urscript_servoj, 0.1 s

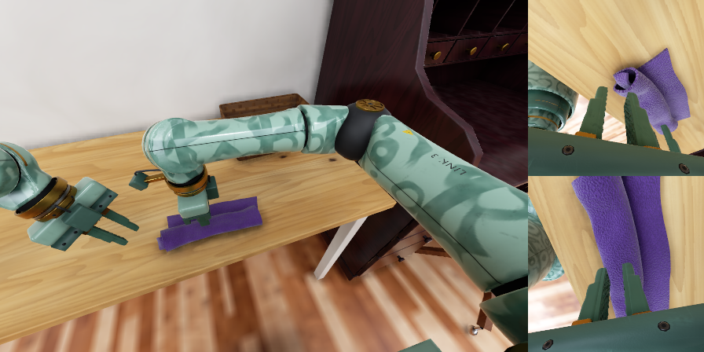R joints 102 4 -90 93 119 -107 29, 472 56 858, 5 2 -100, 100 6 5, 16. L joints 119 62 -110 119 128 -76 118, 461 211 873, -2 -37 -93, 72 -65 24, 21. Torso joints 203. Base. Head -14 46. Camera 206 -20 1237, 68 -17 -72, -25 -97 0
servoj([1.7882, 0.0724, -1.5745, 1.6168, 2.0758, -1.8744, 0.5132]) # right
rq_move(217) # right
servoj([2.0717, 1.0822, -1.9122, 2.0685, 2.2371, -1.3200, 2.0612]) # left
rq_move(206) # left
set_torso([0.203])
set_base([0.000, 0.000, 0.0000])
set_head([-0.2499, 0.7988])

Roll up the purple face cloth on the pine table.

servoj([1.8070, 0.1127, -1.5777, 1.6737, 2.0802, -1.8783, 0.5313]) # right
servoj([2.0785, 1.0410, -1.8864, 2.1017, 2.1778, -1.3883, 1.9251]) # left
rq_move(203) # left
set_base([0.000, 0.000, -0.0001])
set_head([-0.2476, 0.7988])
